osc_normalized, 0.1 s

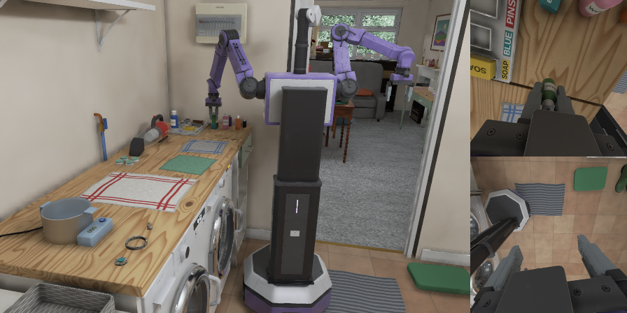R 75 -517 1209, 0 0 -100, 0 -100 0, 94. L 399 448 1020, 1 0 -100, -10 -99 0, 25. Base. Camera -1710 302 1509, 94 0 -33, 1 -100 1

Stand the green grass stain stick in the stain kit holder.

[0.000, 0.000, 0.000, 0.000, 0.000, 0.000, -1.00, 0.004, 0.129, 0.007, 0.000, 0.010, 0.015, 0.53, 0.000, 0.000, 0.000]
